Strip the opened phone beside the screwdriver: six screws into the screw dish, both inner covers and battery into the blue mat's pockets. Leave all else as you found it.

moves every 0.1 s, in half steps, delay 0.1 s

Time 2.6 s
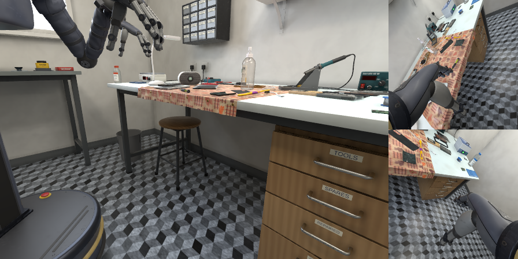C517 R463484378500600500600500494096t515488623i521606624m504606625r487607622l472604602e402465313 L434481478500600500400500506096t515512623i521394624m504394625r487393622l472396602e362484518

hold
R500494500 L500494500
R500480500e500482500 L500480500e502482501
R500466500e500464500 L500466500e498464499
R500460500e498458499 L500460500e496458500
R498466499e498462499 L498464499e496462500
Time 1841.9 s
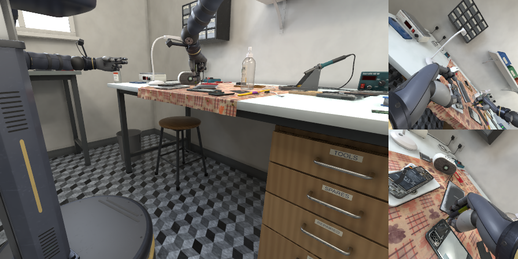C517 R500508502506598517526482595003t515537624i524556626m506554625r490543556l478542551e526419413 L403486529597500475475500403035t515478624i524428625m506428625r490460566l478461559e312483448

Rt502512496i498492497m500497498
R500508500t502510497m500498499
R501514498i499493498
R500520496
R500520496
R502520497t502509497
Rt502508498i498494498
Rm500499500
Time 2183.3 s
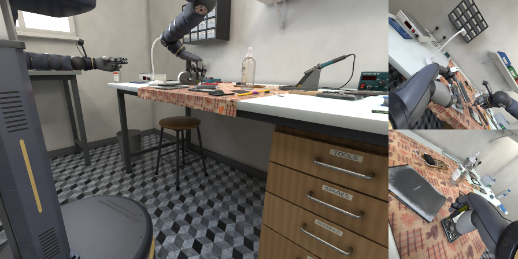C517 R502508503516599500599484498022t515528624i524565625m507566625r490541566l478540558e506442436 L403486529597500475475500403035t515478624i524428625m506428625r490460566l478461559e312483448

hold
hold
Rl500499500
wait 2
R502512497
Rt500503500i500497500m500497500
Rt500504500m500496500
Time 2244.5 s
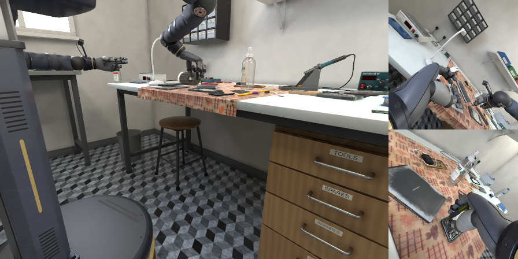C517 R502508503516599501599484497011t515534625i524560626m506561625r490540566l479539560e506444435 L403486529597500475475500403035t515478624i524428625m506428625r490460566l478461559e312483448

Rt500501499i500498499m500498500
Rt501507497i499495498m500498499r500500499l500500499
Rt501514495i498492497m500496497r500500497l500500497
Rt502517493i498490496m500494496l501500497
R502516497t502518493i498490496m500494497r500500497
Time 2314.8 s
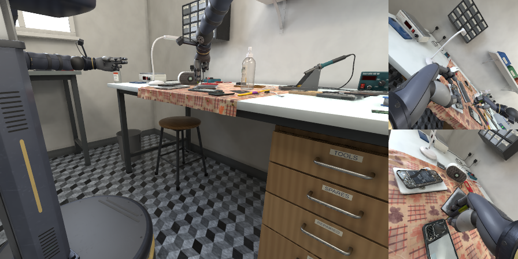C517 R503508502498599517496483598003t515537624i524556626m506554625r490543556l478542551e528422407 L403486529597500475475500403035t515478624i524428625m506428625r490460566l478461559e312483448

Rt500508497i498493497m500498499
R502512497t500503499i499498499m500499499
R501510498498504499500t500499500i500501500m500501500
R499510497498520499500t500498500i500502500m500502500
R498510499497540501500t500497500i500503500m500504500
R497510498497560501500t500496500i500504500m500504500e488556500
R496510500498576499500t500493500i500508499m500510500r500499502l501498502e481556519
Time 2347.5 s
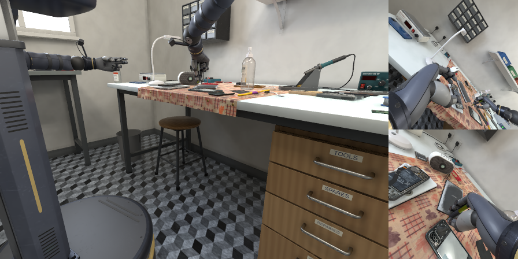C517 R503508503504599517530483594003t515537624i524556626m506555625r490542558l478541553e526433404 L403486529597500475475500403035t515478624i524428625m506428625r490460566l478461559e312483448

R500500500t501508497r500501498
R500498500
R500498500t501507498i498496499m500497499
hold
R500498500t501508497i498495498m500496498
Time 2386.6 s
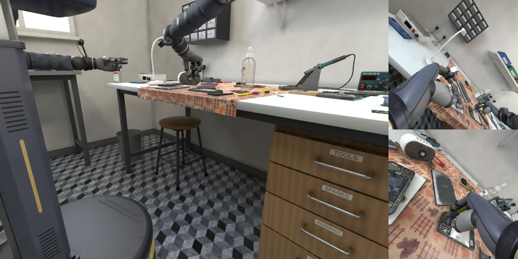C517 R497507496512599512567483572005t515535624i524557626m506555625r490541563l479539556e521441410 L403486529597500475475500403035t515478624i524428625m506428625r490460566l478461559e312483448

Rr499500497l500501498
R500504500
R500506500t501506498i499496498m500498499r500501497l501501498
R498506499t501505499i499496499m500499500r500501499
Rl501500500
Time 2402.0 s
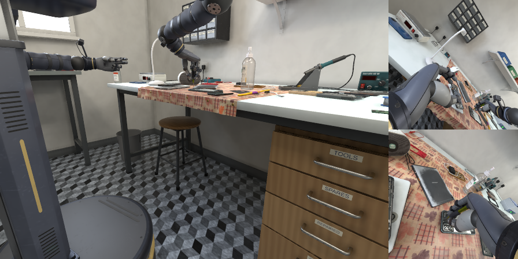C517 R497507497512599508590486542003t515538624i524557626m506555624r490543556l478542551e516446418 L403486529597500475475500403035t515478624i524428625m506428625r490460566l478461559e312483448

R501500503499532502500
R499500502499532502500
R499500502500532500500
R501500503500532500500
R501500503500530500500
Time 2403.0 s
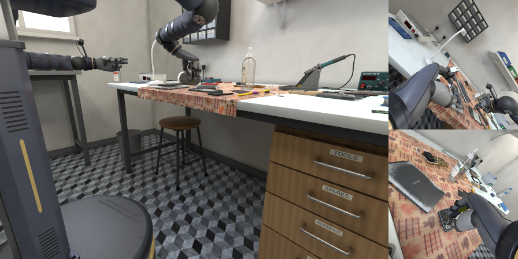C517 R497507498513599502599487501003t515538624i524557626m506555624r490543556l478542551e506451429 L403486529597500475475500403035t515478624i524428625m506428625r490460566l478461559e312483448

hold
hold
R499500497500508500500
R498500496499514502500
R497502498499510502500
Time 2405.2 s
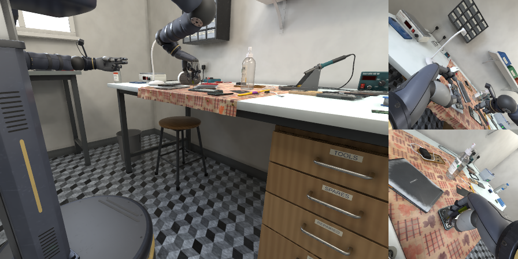C517 R496508498513599501599487494003t514538624i524556626m506555625r490543556l478542551e504452430 L403486529597500475475500403035t515478624i524428625m506428625r490460566l478461559e312483448

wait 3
R501502498
hold
hold
R500502500i498491496
hold
Rt500512495i498490496
Rt501513495m500496499
Rt503515494m500494497
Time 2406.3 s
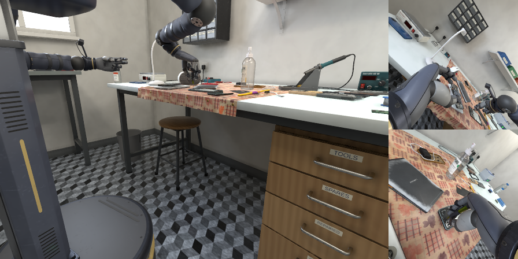C517 R496508498513599501599487494003t514538624i524556625m506556625r490543556l478542551e505452430 L403486529597500475475500403035t515478624i524428625m506428625r490460566l478461559e312483448

hold
Rm500493497
Rt502515494
hold
R500500500
R500496500e502492504
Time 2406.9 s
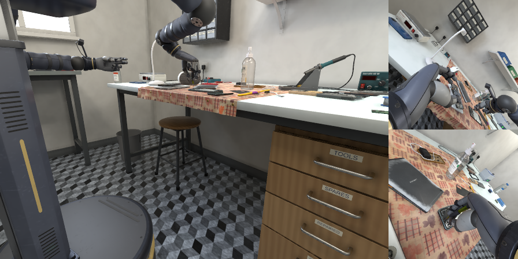C517 R496508497513599501599487494002t515538624i525556626m506555625r490543556l478542551e505452430 L403486529597500475475500403035t515478624i524428625m506428625r490460566l478461559e312483448

Rt502513496i497491497m499495497
R503496499t501510497i498492498m500496498
hold
Ri498492497
R499502502
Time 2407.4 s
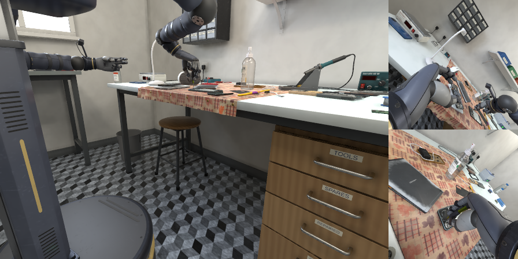C517 R496508497513599501599487494003t515538624i525556626m506555625r490543556l478542551e505451430 L403486529597500475475500403035t515478624i524428625m506428625r490460566l478461559e312483448

R499506502
R500506500
Rt502512496
Rt502514495i497491497m499495497
Rt502515494m499494497
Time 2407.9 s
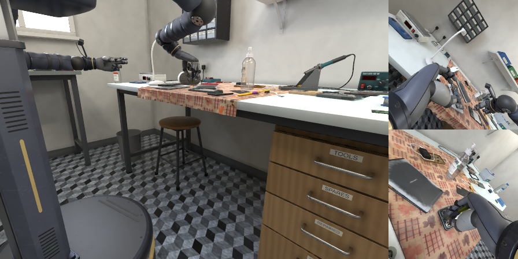C517 R496508498513599501599487494003t515538624i525556626m506555625r490543556l478542551e505451430 L403486529597500475475500403035t515478624i524428625m506428625r490460566l478461559e312483448

Rt502516494i497490496
hold
hold
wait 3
R501500498
R501496498
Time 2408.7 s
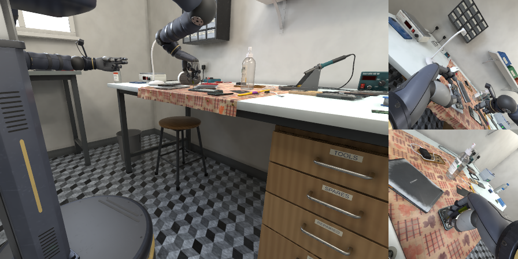C517 R496508498513599501599487494002t514538624i524556626m505555624r490543556l478542551e505452430 L403486529597500475475500403035t515478624i524428625m506428625r490460566l478461559e312483448

R501496498t502513496i498491497m500495498
Rt501510496i498492497m501497498
hold
hold
R500502500m500496498
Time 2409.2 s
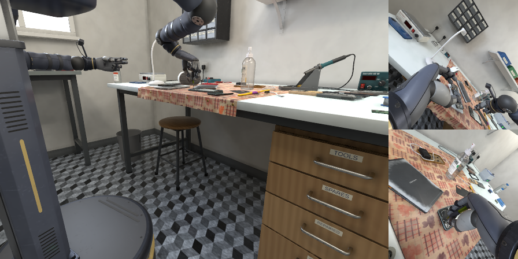C517 R496508497513599501599487494003t514538624i524556626m506555625r490543556l478542551e505451430 L403486529597500475475500403035t515478624i524428625m506428625r490460566l478461559e312483448

R501506498
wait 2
Ri498493497
R500502500t502512496i498492497
Rt502514496m499495498
Rt502515495i498491497
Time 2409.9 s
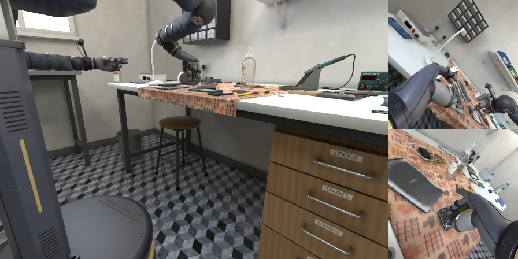C517 R496508497513599501599487494003t514538624i524556626m506555624r490543556l478542551e505452429 L403486529597500475475500403035t515478624i524428625m506428625r490460566l478461559e312483448

Rt502516494i497490496m500494497
Rt502516494m500493497
hold
hold
hold
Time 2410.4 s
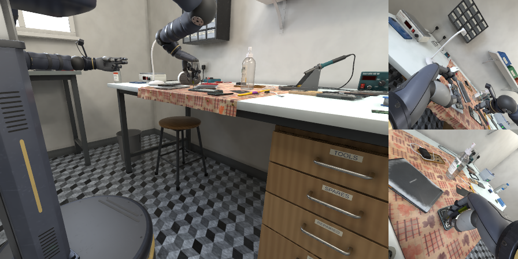C517 R496508497513599501599487494002t515538624i524556626m506554625r490543556l478542551e505452430 L403486529597500475475500403035t515478624i524428625m506428625r490460566l478461559e312483448

R501506498
hold
R501506498
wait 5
Rt501508497i499495498m500497498
Rt500501500i500499500m500499500
Rt500499500i500502500m500502500
Rt500497500i499503500m500503500
Rt500497500i500504500m500504500
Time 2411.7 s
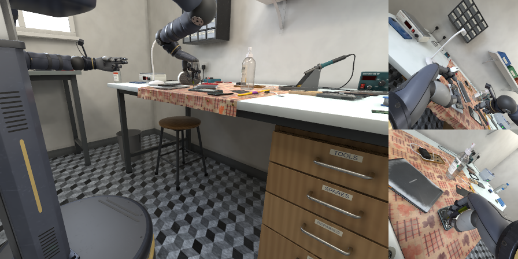C517 R496508497513599501599487494004t514537624i525557626m506555625r490543556l478542551e505452429 L403486529597500475475500403035t515478624i524428625m506428625r490460566l478461559e312483448

Rt500492500i500508499m500509500r500499502l500499501
Ri500508499m500510500r500496504l501498505
Ri499505499m501506500r500499505l500499503
Ri499501500r500499503l501499506
Rr499501504
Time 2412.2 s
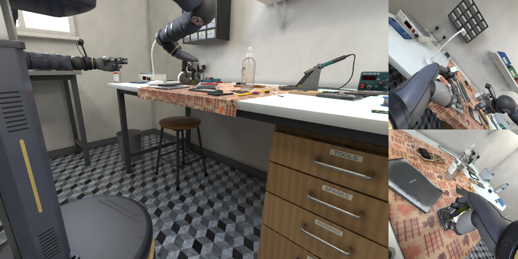C517 R496508497513599501599487494022t514529624i524566625m506566625r490541559l478540554e505452429 L403486529597500475475500403035t515478624i524428625m506428625r490460566l478461559e312483448

R501508498500498500500l501499504
R501510498498494499500r500500503l500500502
R501510498497494501500r500500502l500499501
R501510498
Rr500499501
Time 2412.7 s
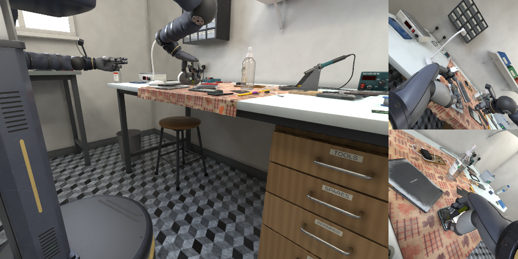C517 R497508497513599501599487497023t514528624i523566625m507566625r490541564l478539559e505451429 L403486529597500475475500403035t515478624i524428625m506428625r490460566l478461559e312483448

Rr500499501
hold
Rr500500501
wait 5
R498510499
Rt501504500i500497500m500497500
Ri500496500m500496500
Rt500504500i500496500
Rt500504500i500496500m500496500
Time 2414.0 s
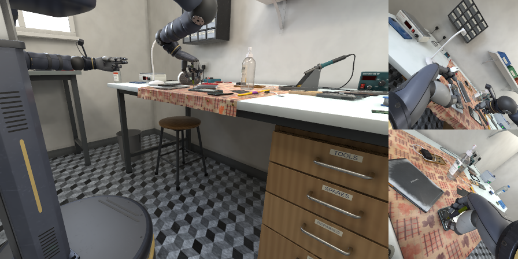C517 R497508497513599501599487497018t515531624i524563625m507563625r490540566l478539559e505451429 L403486529597500475475500403035t515478624i524428625m506428625r490460566l478461559e312483448

Ri500496500m500496500
Rt500504500i500495500m500496500
Rt500504500i500495500m500496500
Rt500504500i500500499m500496500
Rt500499500i500501499m500496500
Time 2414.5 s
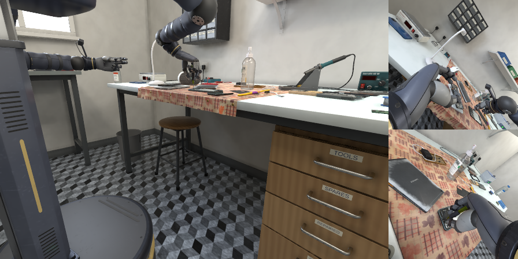C517 R497508497513599501599487497008t515535624i524558626m507558625r490540566l478539559e505451429 L403486529597500475475500403035t515478624i524428625m506428625r490460566l478461559e312483448

Rt501506498i499495499m500498499r500500499
Rt501513495i498491498m499496497r500500497l501501498
Rt502519493i498488497m499493496
R498512499i498490496r500500497l501501497
R499514497i498490496r500500497
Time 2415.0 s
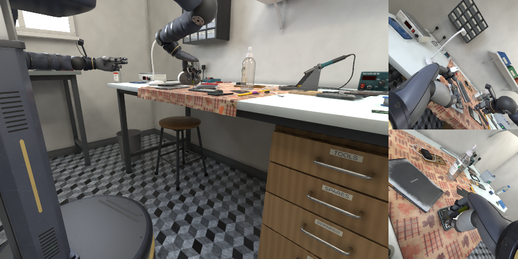C517 R497508497513599501599487497004t515537624i524557626m506555624r490540564l479539558e505451429 L403486529597500475475500403035t515478624i524428625m506428625r490460566l478461559e312483448

R502518497i498490496l500500498
R502518497500496500500r500500497l500500498
R502518497499494502500
R502518497497492501500m500495498r500501497l500501498
R502518497497488501500
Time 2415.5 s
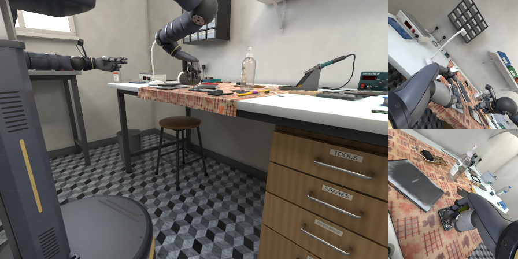C517 R496508497513599502599487499003t515538624i524556625m506555624r490540560l479540555e506452428 L403486529597500475475500403035t515478624i524428625m506428625r490460566l478461559e312483448

R502518497497486501500r500501497l500501498
R502518497499484502500
R502518497499480502500
R502518497497478501500t501517494m500496498r500501499l500501499
R502518497497478501500e517492485
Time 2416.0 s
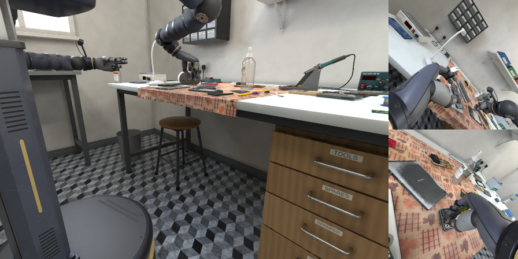C517 R496508497513599504598487513002t516538624i524556625m506554624r490541557l478541552e509450425 L403486529597500475475500403035t515478624i524428625m506428625r490460566l478461559e312483448

R500518496499476502500e518490483
R502518497499476502500
R503518495497478501500
R502518497497480501500
R502518497497482501500
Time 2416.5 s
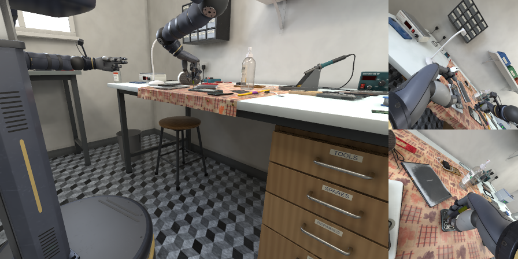C517 R496508497512599506593486534002t516538624i524556625m506555624r490542556l478542551e513447421 L403486529597500475475500403035t515478624i524428625m506428625r490460566l478461559e312483448

R500518496497486501500t500516493i497490496r499501500
R503518495499488502500
R503518495499490502500
R500518496497492501500
hold
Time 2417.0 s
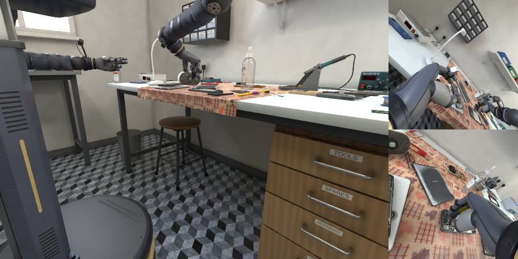C517 R496508497511599508588486545002t515538623i524556625m506555624r490543556l478542551e516446418 L403486529597500475475500403035t515478624i524428625m506428625r490460566l478461559e312483448

R502518497
hold
hold
hold
hold
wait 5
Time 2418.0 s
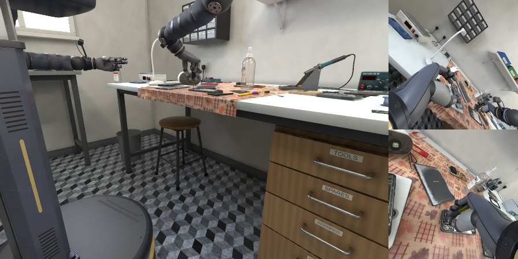C517 R496508497511599508587486547002t515538623i524556625m506555624r490543556l478542551e516446417 L403486529597500475475500403035t515478624i524428625m506428625r490460566l478461559e312483448

hold
hold
hold
hold
hold
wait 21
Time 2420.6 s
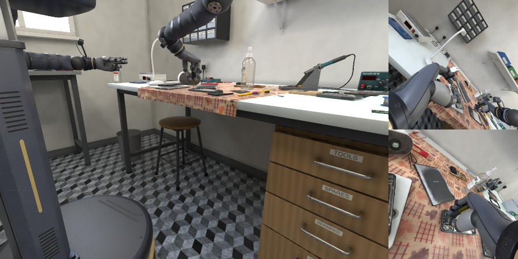C517 R496508497511599508587486547002t514538623i524556625m506555624r490543556l478542551e516446417 L403486529597500475475500403035t515478624i524428625m506428625r490460566l478461559e312483448

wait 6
R502518497497496501500t502515495i498489496
R502518497497492501500
R500518496499490502500
R500518496499488502500t503516494i497492497m500494497
R500518496497486501500
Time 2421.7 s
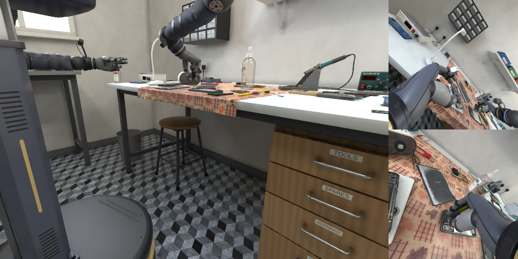C517 R496508497511599509584486552002t514538624i525555625m506555624r490543556l478542551e517445416 L403486529597500475475500403035t515478624i524428625m506428625r490460566l478461559e312483448

R502518494497484501500
R503518495496480502500
R502518497496478502500e513488484
R503518495497476501500e512488482
R503518495497474501500e511490479
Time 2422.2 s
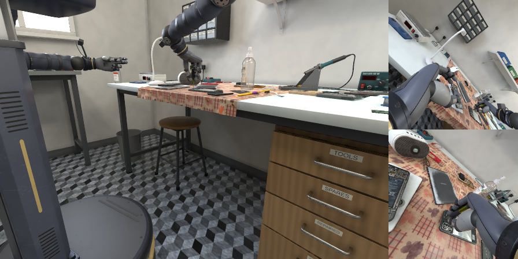C517 R496508496509599510573486566002t515538624i524556625m506555624r490543556l478542551e520443412 L403486529597500475475500403035t515478624i524428625m506428625r490460566l478461559e312483448

R503518495497476501500e511492479
R503518495499478502500e509492482
R502518497499480502500e508492484
R502518497497482501500e505498484
R500518496497484501500e504500486
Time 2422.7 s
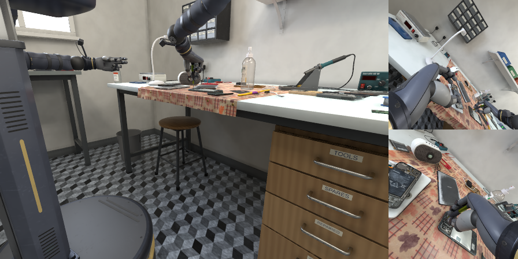C517 R497508496507599513558486580002t515538624i524556626m506555624r490543556l478542551e523439407 L403486529597500475475500403035t515478624i524428625m506428625r490460566l478461559e312483448

R500518496497486501500t501516494
R500518496497488501500
R502518497497492501500
hold
hold
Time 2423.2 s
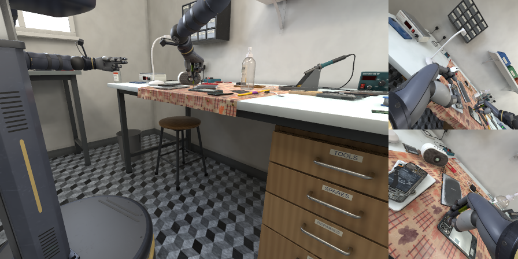C517 R497508496506599513549486586002t515538624i524556626m506555624r490543556l478542551e524438405 L403486529597500475475500403035t515478624i524428625m506428625r490460566l478461559e312483448

hold
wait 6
Rt500516494i498490496
hold
hold
hold
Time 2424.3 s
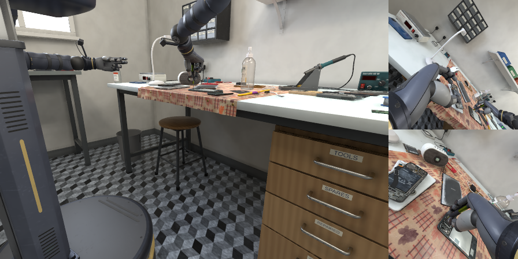C517 R497508496506599513549486586002t515538624i524556625m506555624r490543556l478542551e524438405 L403486529597500475475500403035t515478624i524428625m506428625r490460566l478461559e312483448

hold
Rt502516494
hold
hold
hold
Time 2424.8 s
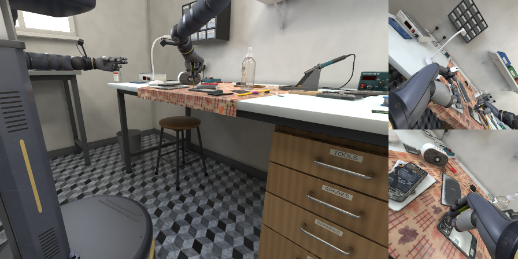C517 R497508496506599513549486586002t515538624i524556625m506555624r490543556l478542551e524438405 L403486529597500475475500403035t515478624i524428625m506428625r490460566l478461559e312483448

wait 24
R502514497t502513495i498493497m500496498
R501510498497502501500t501503498i499500499m500502500r500500502l501498503
R502510501499516502500t500493500i500507500m500508501r500499505l501498506
R502510501499532502500t500490501i500509500m500510501r500497508l501498507
R500510500497550501500t500489501i500509500m500509501e477524543
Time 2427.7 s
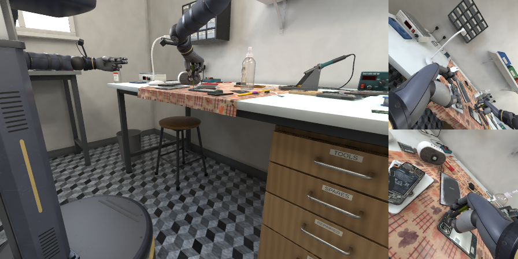C517 R497508496506599512556486582010t515535623i524560625m506560625r490542560l479540555e524438406 L403486529597500475475500403035t515478624i524428625m506428625r490460566l478461559e312483448

R497510501497564501500t500494501i500504500m500504500r500499504l500499503e469528556
R497510501498568499500m500501500r500500502
R497510501498570499500
R497510501497570501500t500501500
R496510502499568502500e450530556
